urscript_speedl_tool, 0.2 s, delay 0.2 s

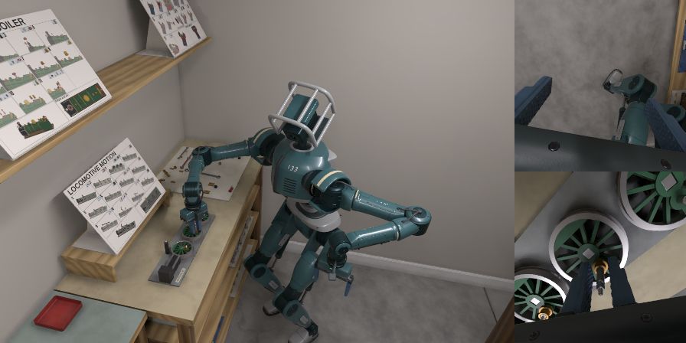R -240 1060 1190, 1 100 -1, 68 0 73, 20. L 300 1074 912, 0 100 0, -85 0 53, 110. Base. Camera 1107, 1 54 84, 100 -2 0

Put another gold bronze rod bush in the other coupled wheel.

speedl(in_tool([-0.001, 0.001, -0.133, 0.00, 0.00, 0.00]), a=5) # right
rq_move(209) # right
speedl(in_tool([0.000, 0.000, 0.000, 0.00, 0.00, 0.00]), a=5) # left
rq_move(0) # left
set_base([0.000, 0.000, 0.00])
